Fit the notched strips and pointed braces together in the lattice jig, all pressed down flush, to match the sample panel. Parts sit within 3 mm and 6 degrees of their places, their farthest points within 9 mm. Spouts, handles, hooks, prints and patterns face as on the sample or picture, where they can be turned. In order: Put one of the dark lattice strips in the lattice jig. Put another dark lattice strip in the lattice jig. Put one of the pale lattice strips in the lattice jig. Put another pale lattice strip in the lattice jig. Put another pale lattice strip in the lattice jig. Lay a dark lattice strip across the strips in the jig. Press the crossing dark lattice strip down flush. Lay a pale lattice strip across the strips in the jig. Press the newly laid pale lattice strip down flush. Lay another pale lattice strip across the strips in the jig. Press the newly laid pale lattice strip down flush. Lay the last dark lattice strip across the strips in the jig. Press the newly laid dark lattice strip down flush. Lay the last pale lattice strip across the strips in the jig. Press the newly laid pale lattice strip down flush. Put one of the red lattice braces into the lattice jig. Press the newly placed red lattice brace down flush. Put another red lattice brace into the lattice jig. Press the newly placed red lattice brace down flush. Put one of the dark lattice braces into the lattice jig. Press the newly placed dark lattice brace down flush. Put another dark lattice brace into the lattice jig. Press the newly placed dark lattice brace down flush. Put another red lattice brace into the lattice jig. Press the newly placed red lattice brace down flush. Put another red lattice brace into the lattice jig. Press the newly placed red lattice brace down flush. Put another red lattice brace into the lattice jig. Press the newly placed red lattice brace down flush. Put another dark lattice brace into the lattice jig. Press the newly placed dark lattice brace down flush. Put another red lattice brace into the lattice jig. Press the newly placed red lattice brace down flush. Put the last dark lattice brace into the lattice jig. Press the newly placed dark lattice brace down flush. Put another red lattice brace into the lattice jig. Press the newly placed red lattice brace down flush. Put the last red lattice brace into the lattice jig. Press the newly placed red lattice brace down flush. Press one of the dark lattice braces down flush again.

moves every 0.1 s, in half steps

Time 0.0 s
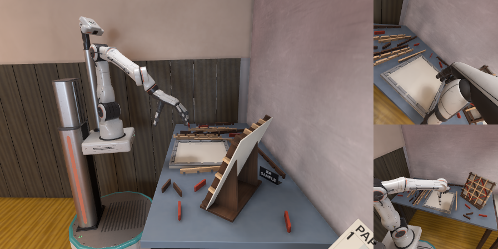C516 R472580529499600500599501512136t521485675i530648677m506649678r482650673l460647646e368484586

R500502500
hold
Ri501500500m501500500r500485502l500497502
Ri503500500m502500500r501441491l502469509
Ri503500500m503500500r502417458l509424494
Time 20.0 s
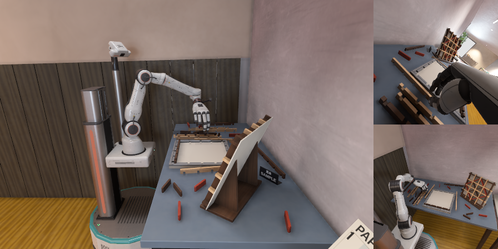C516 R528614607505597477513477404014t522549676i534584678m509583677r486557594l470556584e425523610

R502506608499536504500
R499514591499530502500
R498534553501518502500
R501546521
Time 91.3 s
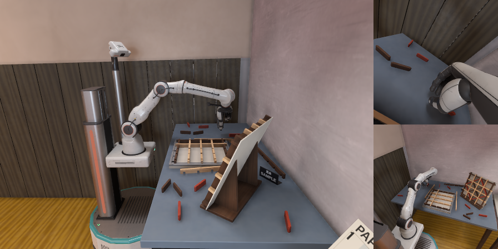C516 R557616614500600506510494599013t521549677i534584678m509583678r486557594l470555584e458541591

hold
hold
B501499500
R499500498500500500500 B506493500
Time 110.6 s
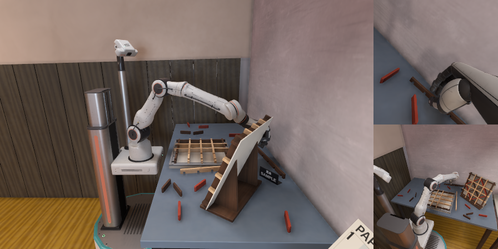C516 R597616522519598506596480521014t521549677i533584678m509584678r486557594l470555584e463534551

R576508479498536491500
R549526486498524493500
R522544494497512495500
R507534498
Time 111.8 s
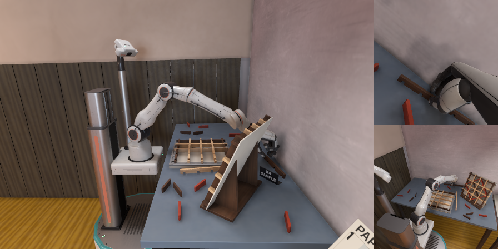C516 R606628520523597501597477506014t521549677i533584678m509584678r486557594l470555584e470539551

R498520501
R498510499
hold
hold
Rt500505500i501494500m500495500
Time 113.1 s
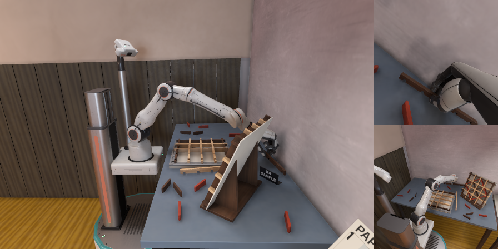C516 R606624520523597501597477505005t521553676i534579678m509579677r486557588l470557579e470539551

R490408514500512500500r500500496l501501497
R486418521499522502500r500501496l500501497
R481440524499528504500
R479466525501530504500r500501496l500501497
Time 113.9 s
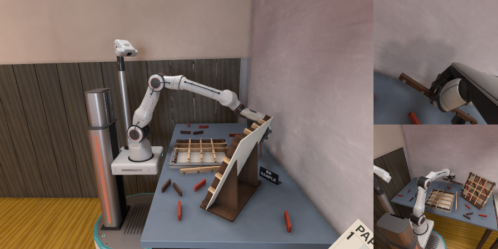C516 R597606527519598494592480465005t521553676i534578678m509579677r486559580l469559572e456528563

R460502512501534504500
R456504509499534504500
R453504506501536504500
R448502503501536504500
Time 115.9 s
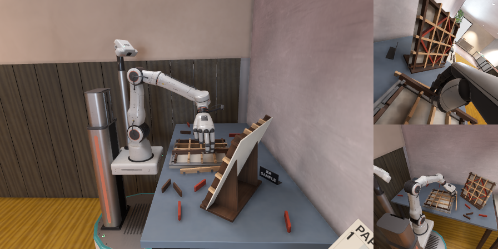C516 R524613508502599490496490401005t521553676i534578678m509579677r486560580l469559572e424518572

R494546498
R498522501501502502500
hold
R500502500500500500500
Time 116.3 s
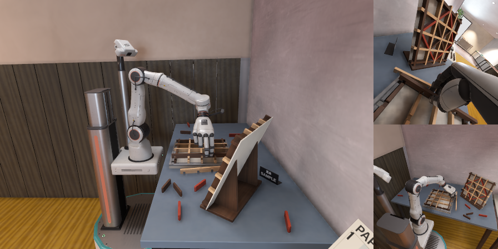C516 R524618508501600490495490401005t521553676i534578678m509579677r486560580l469559572e426519571

R500502500
hold
hold
R498506499497502497500
R498512499495504497500
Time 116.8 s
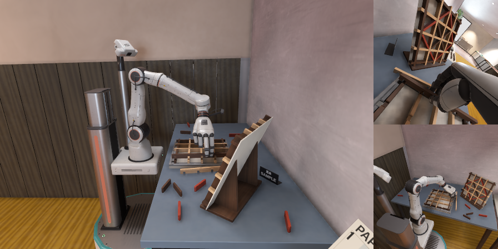C516 R524618508502599490495490401005t521553676i534578678m509579677r486560580l469559572e426519572

R498516501497502497500
R499516502
R499514502
R499512502
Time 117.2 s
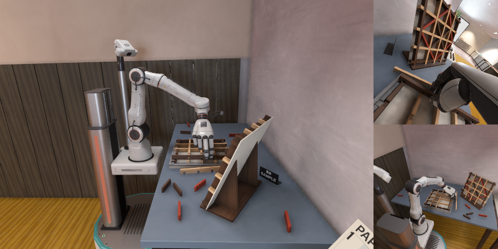C516 R524621508503599488493488401005t521553676i534578678m509579677r486560580l469559572e427519571

R498508499
R499506496
R499508496
R500510500499500502500
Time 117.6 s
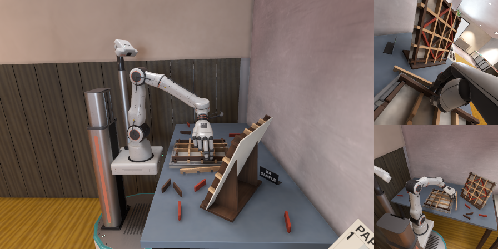C516 R523622508503599488493488401005t521553676i534579678m509579677r486560580l469559572e428519571

R501512502
R501512502499500502500
R502512501499500504500
R502512501
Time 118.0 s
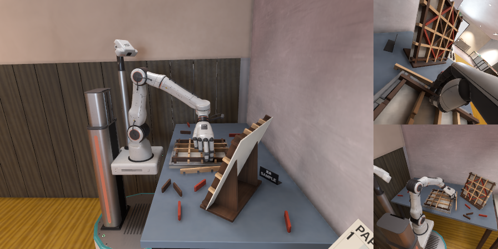C516 R524624508501599487494487401005t521553676i534578678m509579677r486560580l469559572e430519571

R500508500499500502500
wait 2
Rt502514496i499493498m500494498
Rt501500500i500499500m500499500
Rt500499500i500501500m500501500
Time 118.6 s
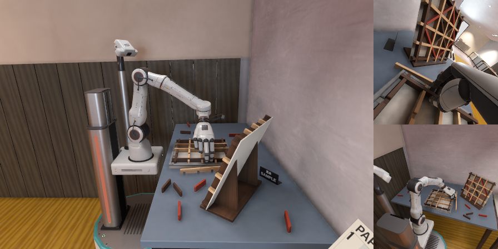C516 R524625508500599487494487401006t521552677i534579679m509580678r486560580l469559572e431519571

Rt500499500i500502500m500502500
Rt500499499i500502499m500502499
Rt500498499i500503499m500502499
Rm500502500
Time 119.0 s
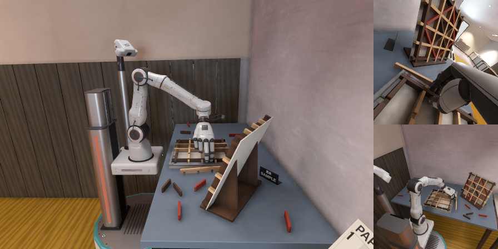C516 R524625508500599487494487401011t521550676i534581678m509582677r486560580l469559572e431519571

Rt500499500i500503500m500501500r500499502l500499502
R500494500m500500501r501496504
R500480500r500498508l501497507
R488470497504500501500i500499500m500500501r500499506l501499504
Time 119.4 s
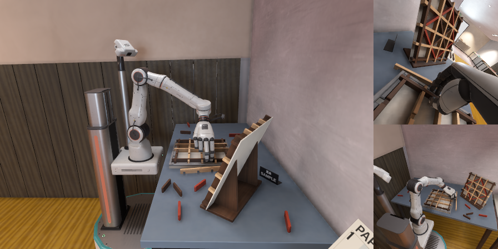C516 R524624508500599487494487401014t521549676i534584678m509583678r486557583l469558574e430519571

R471470492506500500500t500501500i500499500r500500504l501498507
R454478488506500500500m500501500r500500503l501499506
R442492487r500500503
R435502487r500500503
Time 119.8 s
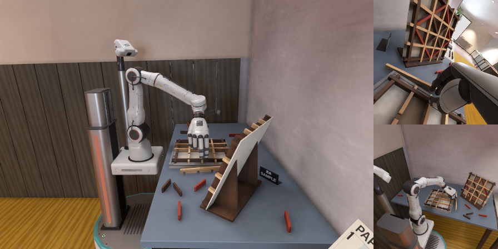C516 R515618506500600491494491401013t521549676i534583678m509584678r486557590l470556583e420518573

R431504486499500502500r500500503l500500501
R447506490r500500503
R474512495
R496516499
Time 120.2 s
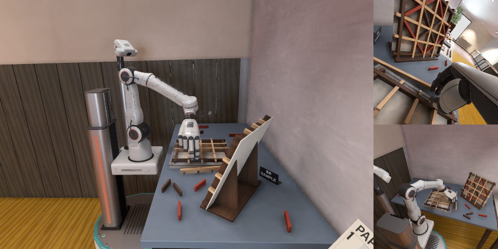C516 R504619504500600491494491401013t521550676i534583678m509584678r486557593l469556584e412518576

R500516500
R499514502
R499516502
R499518502t500499501
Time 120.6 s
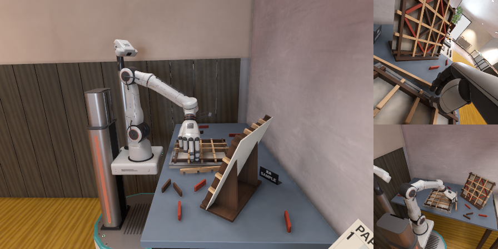C516 R504621504500600491494491401011t520551676i534583678m509584678r486557594l469556584e413518575

Rt501498501
R498518499t501497502
Rt501496502
Rt502495502
R498512499t502494502
R499500498
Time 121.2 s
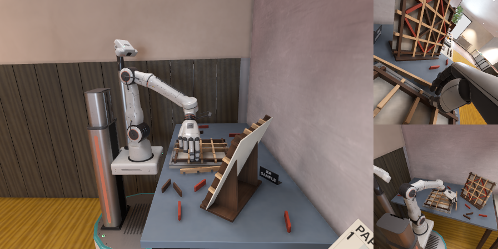C516 R504621504500600492494492401011t521552676i534583678m509584678r486557594l469556584e412518576

R505484489499498502500t502493502
R518466478504494501500
R539468461510486501500t499501499
R560486437515478500500t499503499
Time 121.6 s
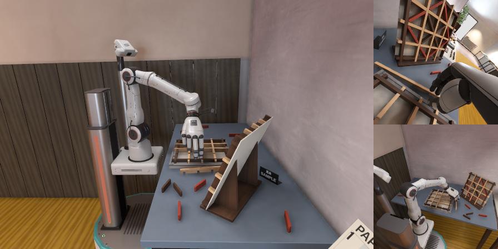C516 R510615498499600497501497400015t522547678i534583678m509584678r486557594l469556584e415518575

R560514437515480500500t499503499
R537538460509488498500
R514540485
R503522497499498498500
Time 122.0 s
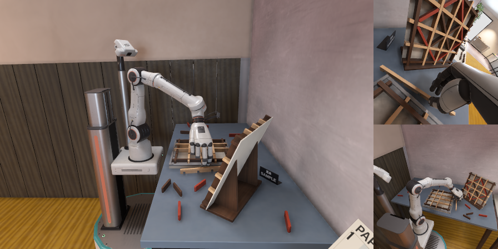C516 R517621491498600503510504401014t522549677i534583678m509584678r486557594l469556584e425519569

hold
hold
hold
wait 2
R500504500
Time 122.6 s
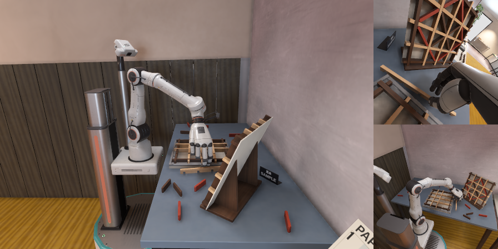C516 R517621491499600503510503401014t522549677i534583678m509584678r486557594l469556584e425519569

hold
hold
hold
R499514502
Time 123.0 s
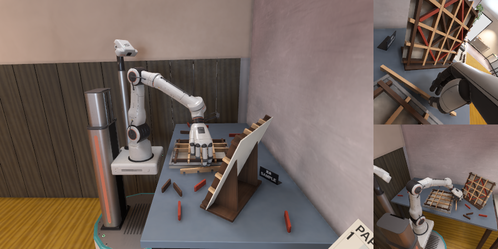C516 R517622491499600503510503401014t522549677i534583678m509584678r486557594l469556584e425519569

R499526502
R500532500
R500530500
R500526500
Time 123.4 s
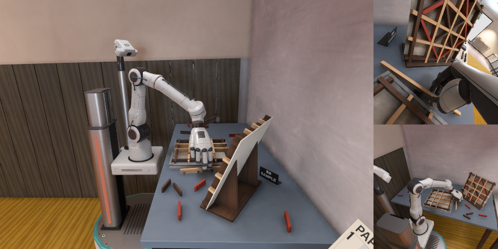C516 R517628491499600503510503401014t522549677i534583678m509584678r486557594l469556584e428519568

R498520499
R498512499
hold
hold
Rt500504500i500498500m500497500
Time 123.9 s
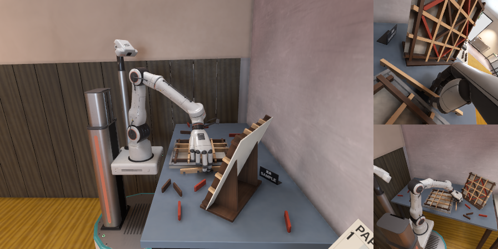C516 R517630491499600503510503401014t522549677i534583678m509584678r486557594l469556584e428519567

Rt500506500i500496500m500495500
Rt500506500i500495500m500495500
Rt500501499i500495500m500499499
Rt501511496i499496498m500495497r500500499l501500499
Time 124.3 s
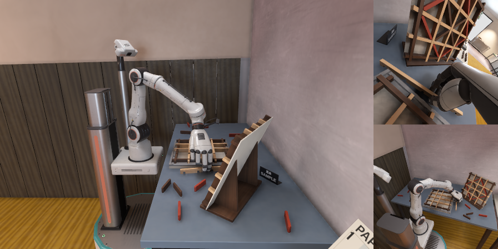C516 R517630491499600503510503401008t522551677i534579678m509581678r486557594l469556584e428519567

Rt502522492i498493496m499491495r500500496l501501496
R500498500t503530489i497489495m499487494
R500472500t503527489r500500496l501501496
R499444504t502526490r500500496l501501497
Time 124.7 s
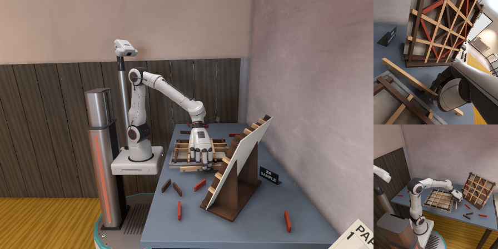C516 R517626491499600503510503401004t522555676i534581678m509580678r486557589l470557580e427519568

R494426521498502499500i497487495r500500496l500501497
R489426543498506501500r500501496l500501497
R480444567498508501500r500501496l500501497
R474470588497510503500
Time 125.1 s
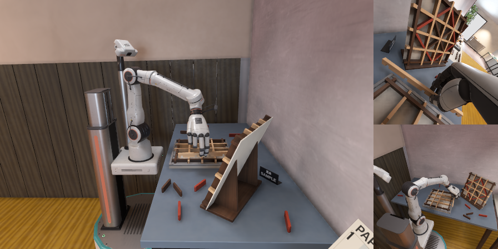C516 R514612502499600500505500400004t522555676i534581678m509580678r486558584l470558576e418518573

R470492596497510503500r499501496l500501497
R471500600497510503500
R472508596497512503500
R477516585499510504500r500502498l500500499
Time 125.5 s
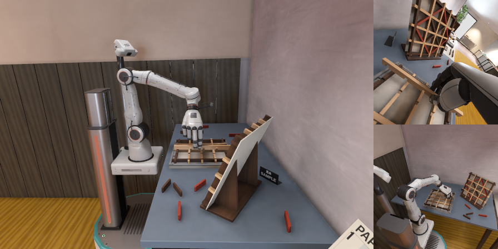C516 R508611522499600495497495400004t522555676i534581678m509580678r486558581l469559573e408519576

R486534554
R495546519501502502500
R498536501
hold
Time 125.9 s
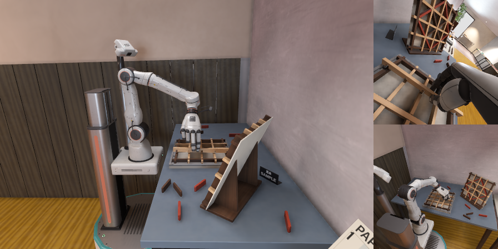C516 R507618527497600495495495400004t522555676i534581678m509580678r486560579l469559573e409518575

hold
R500502500502500501500
hold
R500504500
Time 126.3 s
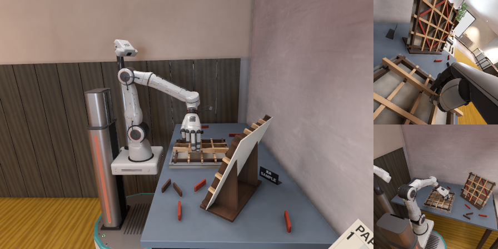C516 R507618527497600496495496400004t522555676i534581678m509580678r486560579l469559572e409518575

R500508500499496502500
R501512502497494503500
R501516502
R499518502
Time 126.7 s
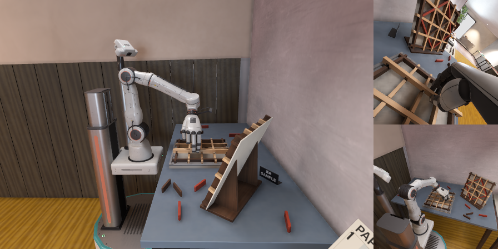C516 R507620527495600495498495400004t522555676i533581678m509580678r486560579l469559572e410518575

R501514502
R501510502500498500500
R501510498
R499510496
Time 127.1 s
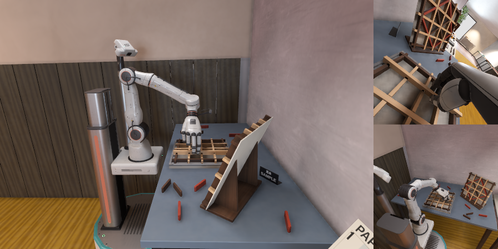C516 R507622527496600495498495400004t522555676i533581678m509580678r486560579l469559572e411518574

R499508498
R499510502501500498500
R499512502
R499512502499500498500
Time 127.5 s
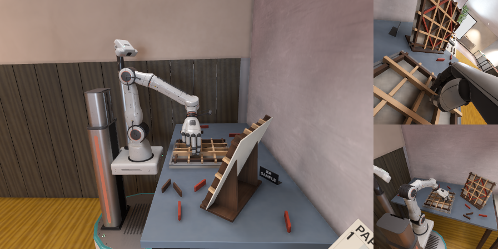C516 R507623527497600495498495400004t522555676i533581678m509580678r486560579l469559572e411518574

R498516501499500496500
R498516499
R500510500501500498500
hold
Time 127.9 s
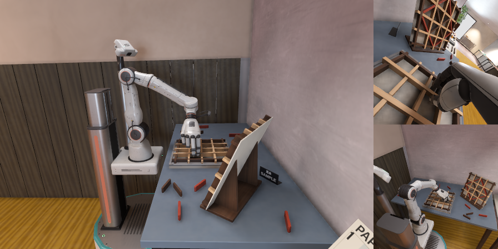C516 R507625527499600494498494400004t522555676i533581678m509580678r486560579l469559572e410518575

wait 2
Rt501519493i498490496m499490495r499501500
Rt500506498i499497499m500497499r500501500
Rt500499500i500501500m500501500r500499500
Rt500499500i500501500m500501500r500499500
Rt500499500i500502500m500502500
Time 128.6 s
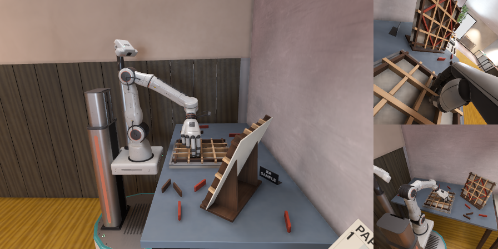C516 R507626527499600495498495400008t522553676i533582678m509582678r486560580l469559573e410518575

Rt500499500
Ri500501500
hold
R500498500i500499500
R500486500
R501474498
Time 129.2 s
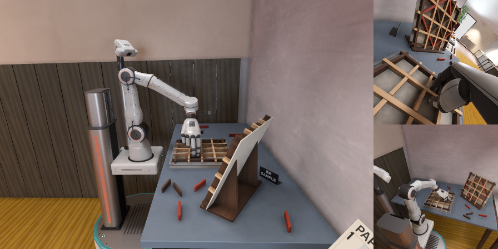C516 R507624527499600495498495400010t521552676i533583678m509583678r486559580l469559573e410518575

R510470494496500499500
R526474488492500498500t500498500r500499503l501498503
R550486476494500500500r500499505l501496504
R565500468i500501500m500501500r500499505l501498507
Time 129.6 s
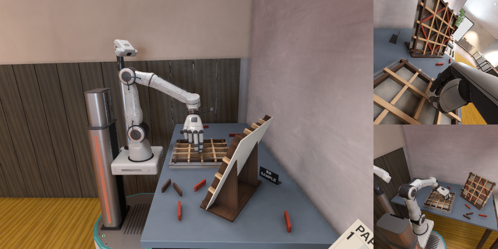C516 R513618524500600491498491400011t521550676i533583678m509583678r486558583l469557575e413518574

R547512477t500499500r500499508
R517516490l501500503
R500516500r500499506l500500502
R498514501l500500502
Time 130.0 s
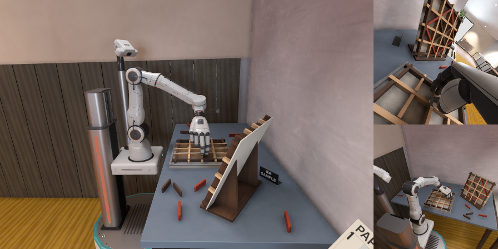C516 R519621521499600491498491400013t521550676i533584678m509584678r486557591l470556580e421518573

R499516502r500500503l500500502
R498520501l501500502
Rt501498501l501500502
Rt502497502
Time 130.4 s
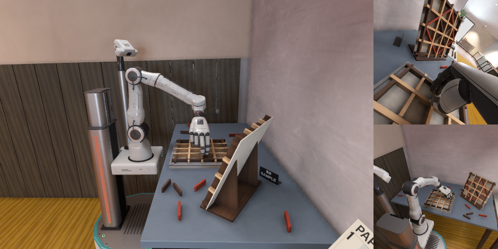C516 R519621522500600491498491400010t520552675i533584678m509584678r486557594l470556583e421518573

Rt502496502
Rt502495502
R498518499t502494502
R499508498
R497494495t502493502
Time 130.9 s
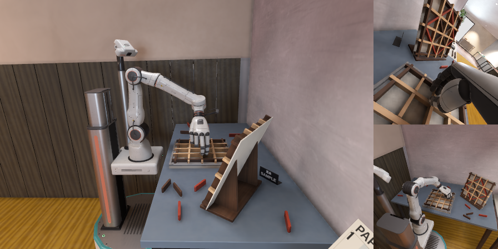C516 R519621521500600492498491400012t521550677i533584678m509584678r486557594l470556584e420518573

R496476484498494501500
R494464469498488499500t500498500
R491474442500478500500t499502499l500499501
R486492420500468500500t499503499
